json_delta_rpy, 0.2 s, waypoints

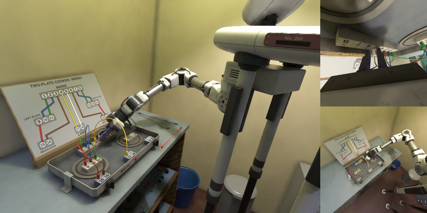R 564 493 68, 13 69 -71, -98 19 0, 19. Base. Camera -227 710 539, 77 -53 -35, -54 -84 9

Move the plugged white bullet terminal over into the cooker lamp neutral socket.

{"arm": {"position": {"x": 0.2, "y": 1.7, "z": -0.4}}}
